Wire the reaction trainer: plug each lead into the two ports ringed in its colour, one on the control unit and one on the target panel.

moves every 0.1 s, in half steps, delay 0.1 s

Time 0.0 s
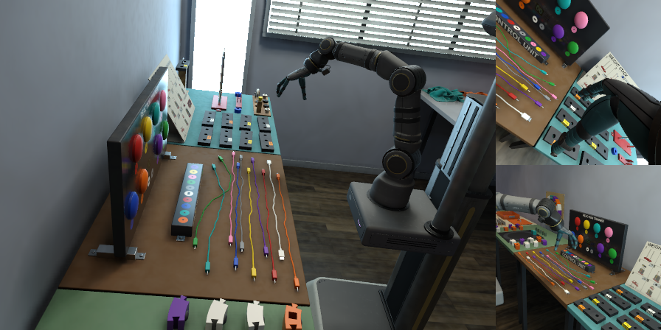C529 R556611602500600500400500503081t513490603i518589604m503590605e636570547

hold
Rm500499500
Ri498500500m500484499
Ri496500500m500463488
Ri496500500m501452468
Ri497500500m502463463
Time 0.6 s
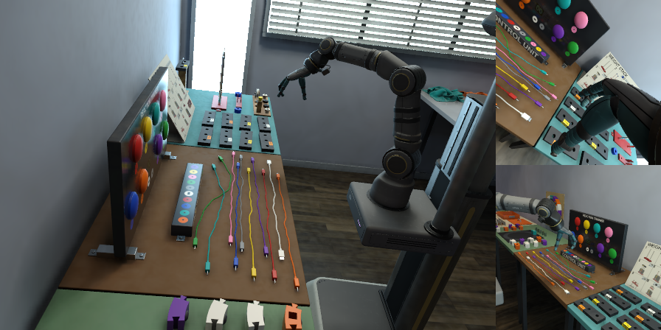C529 R556611602500600500400500503069t513490603i515589604m504554594e636570547

Rm502482472
Rm501495487
Rm500498494
Rm500500496
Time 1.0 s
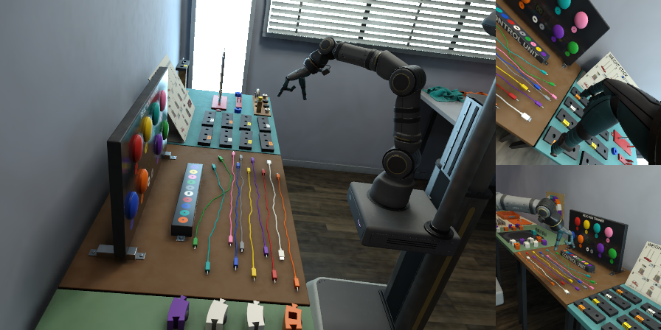C529 R556611602500600500400500503060t513490603i513589604m505536566e636570547

Rm500500497 B504499501
B514495502
Rm500500499 B528490505
B542486507
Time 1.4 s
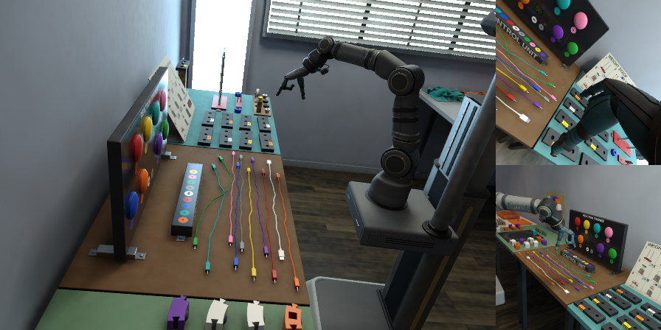C529 R551611603500600500400500503061t513489603i513589604m505536563e631570549

B553483509
B559481510
B561480511
B559481511
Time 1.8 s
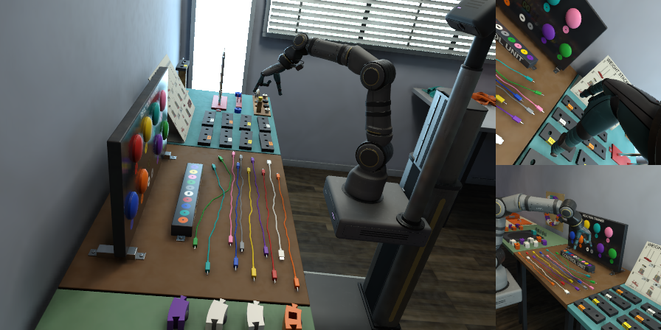C529 R526611608500600500400500500061t513489603i513589604m505536563e608570556

B553483510
B544486508
B532489505
B517494503
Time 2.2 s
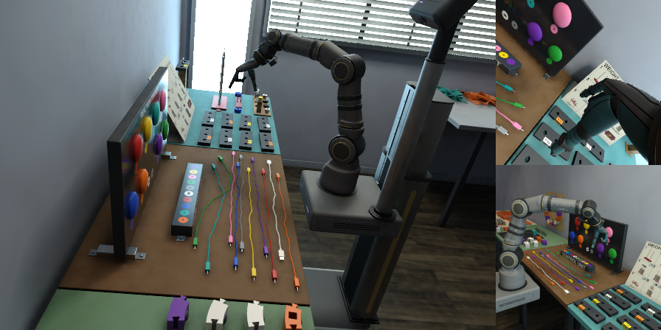C529 R506612611500600500400500498061t513489603i513589604m505536563e589570561

hold
hold
hold
hold
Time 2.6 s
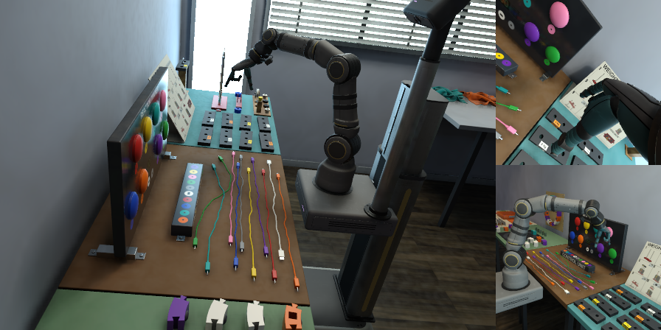C529 R505611611500600500400500498061t513489603i513589604m505536563e588570562

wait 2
R498500500
R490504498
R469516494496500499500
R437534486492502499500
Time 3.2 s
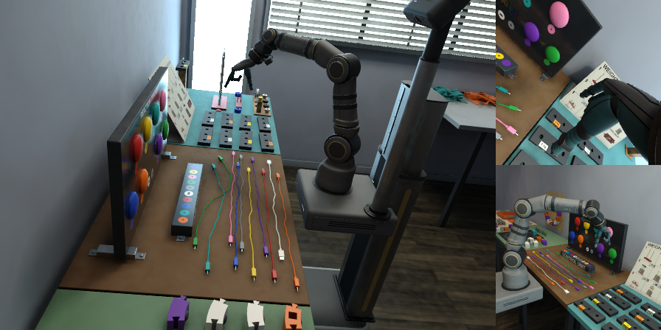C529 R505611611500600500400500498061t513489603i513589604m505536563e587571562

R401556474486504497500e439524535
R371576460480506498500e422536549
R349594446471508501500e408552558
R337608433461510503500e401568565
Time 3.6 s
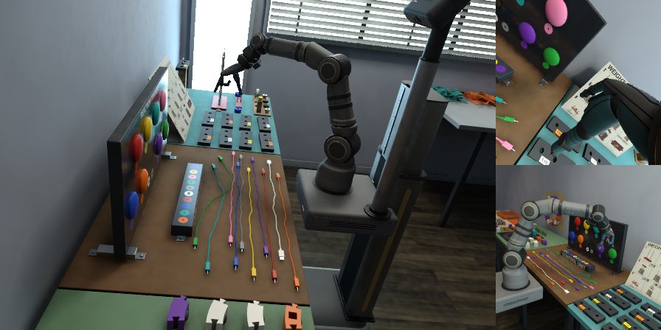C529 R490620607502600493400502499061t513489603i513589604m505536563e576575568

R335614423452514505500e398582567
R340612418446518508500e404594566
R356602423441522511500e416600560
R375588430439526511500e431600552
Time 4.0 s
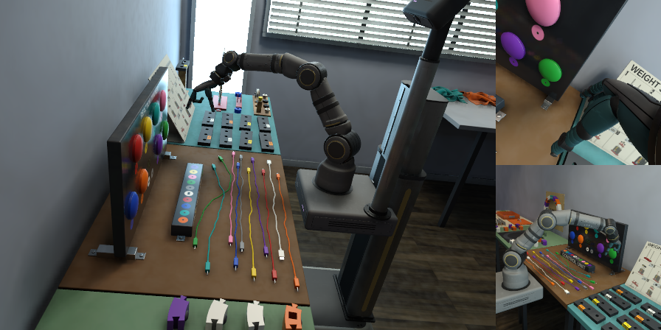C529 R465637595499595469400500506061t513489603i513589604m505536563e561589578

R398572447443526510500e445592545
R422554461450524509500e459578535
R442538475462520507500i500507498e473560526
R457526482475514504500i501519495
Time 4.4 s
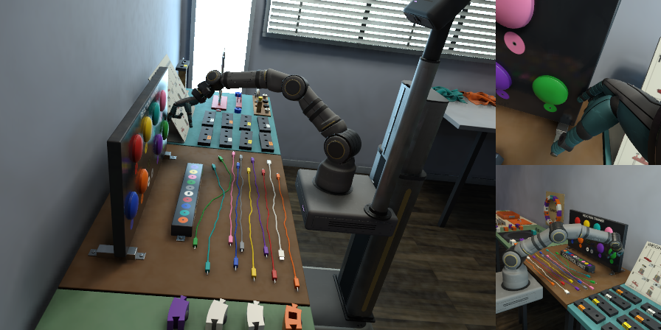C529 R450647586488582444402499519051t513489603i512569608m505536563e554601584

Ri501530493
Ri501539491
Ri502546487
R482510489498498500500i502552484
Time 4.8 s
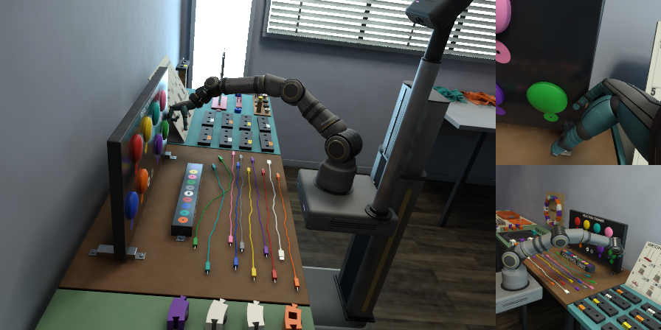C529 R448648586484577438403499525045t513489603i513559608m505536563e554603586

Ri503556479
Ri504558477
Ri504559476
Ri504559476
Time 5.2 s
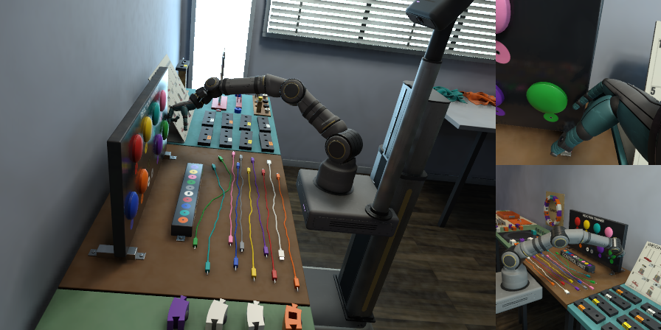C529 R448648586483576438403499525045t513489603i514558608m505536563e554603586

Ri504559476
hold
Ri505559476
Ri505559476
Ri505559476
Ri505559476
hold
Ri504559476
Ri504559476
Ri504559476
Ri504559476
Ri504559476
Ri504559476
Ri504559476
Ri504559476
Ri504559476
Ri504559476
Ri503559476
Ri503559476
Ri503559476
Ri503559476
Ri503559476
Ri503559476
hold
Ri504559476
Ri504559476
Ri504559476
Ri504559476
Ri504559476
Ri504559476
Ri504559476
Ri504559476
Ri504559476
Ri504559476
Ri504559476
Ri504559476
Ri504559476
Ri504559476
Ri504559476
Ri504559476
Ri504559476
Ri504559476
R490508488i504559476
R506508489i504559476
R528506491t500509501i498508498
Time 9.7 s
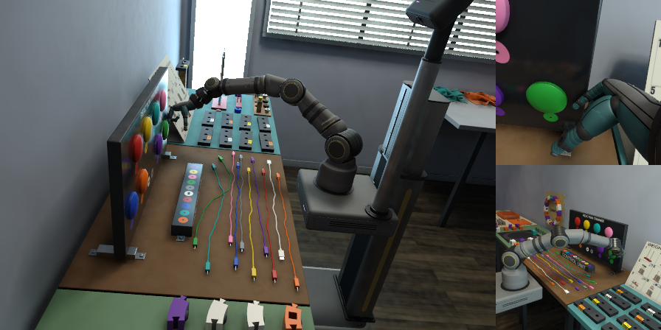C529 R448649586484576438403499525046t513489603i514560608m505536563e554603586

R550502495t500515501i498499497
R567494498t500515501i499497498
R593480503t500512500i500500499
R609468504t500512500i500499499
